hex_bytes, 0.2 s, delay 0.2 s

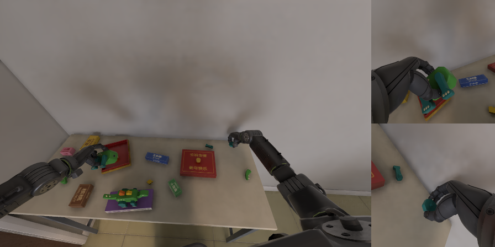R 290 681 520, 1 100 1, -25 -1 97, 26, tips 13 18 104, 20 58 106, 6 57 105, -8 33 49, -18 34 44. L -344 503 312, 36 88 30, 9 29 -95, 43, tips 13 -13 105, 19 -69 106, 5 -69 106, -7 -26 66, -16 -28 65. Base. Camera 745, 0 70 72, 100 0 0

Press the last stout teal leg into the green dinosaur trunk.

9B162C7727BD78F5CCDB4800800800800800800800800800800800800800800800800800800800800800A67800800800800800800800800800800800800800800800800800800
